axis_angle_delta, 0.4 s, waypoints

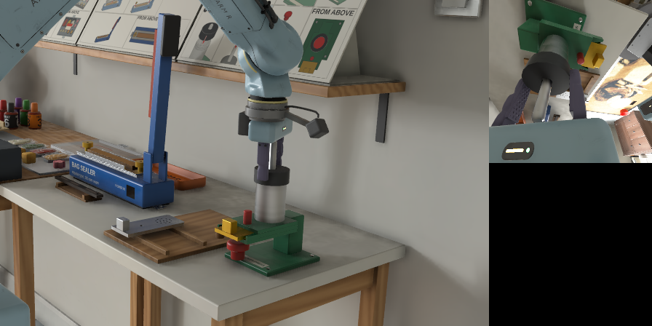R 609 -48 162, 1 0 -100, -89 -46 -1, 58. Base. Camera -140 -811 425, 66 72 -23, 74 -67 5

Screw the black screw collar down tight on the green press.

position: 0.1 2.5 0.0; rotation: 0.01 0.01 -1.00 51.1; gripper: 4.9
base: 0.0 0.0 0.0
